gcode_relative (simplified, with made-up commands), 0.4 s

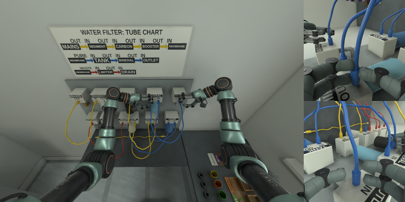R 604 -185 432, 14 74 -66, -7 67 74, 23, tips 0 -20 130, 12 19 131, -12 20 131. L 611 2 427, 17 -89 -43, 9 45 -89, 6, tips 0 14 130, 12 -7 131, -12 -10 131. Base. Head 0 41. Camera 139 -1 861, 75 0 -66, 0 -100 0

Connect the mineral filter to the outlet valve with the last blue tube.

T1 G91 G1 X-0.9 Y-0.1 Z0.4 A0.0 B0.0 C0.0 S22.4
T2 G91 G1 X13.1 Y-0.2 Z1.7 A0.0 B0.0 C0.0 S0.0
M100 (base) -0.4 0.0 0.0
